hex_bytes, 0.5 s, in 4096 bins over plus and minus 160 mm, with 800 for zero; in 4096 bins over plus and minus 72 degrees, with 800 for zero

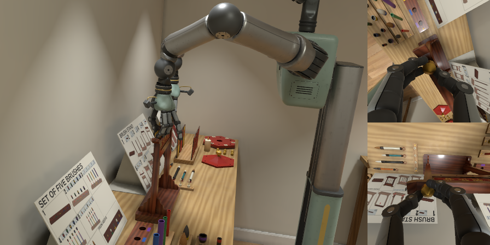R -29 388 1560, 1 100 -1, -4 -1 -100, 17, tips 0 -20 144, 23 4 146, 0 15 146, -23 78 145. L -53 390 1328, 0 100 0, -76 0 65, 15, tips 0 17 145, 23 -10 146, 0 -16 146, -23 -78 145. Base. Camera 743, 2 25 97, 100 -9 0

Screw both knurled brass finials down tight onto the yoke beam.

8067DE801802802ADFFBF8008587BD8007BA7D88007A97C38008008008117D08018017F8AC0FEC800800800800800800800800800800800800800800800
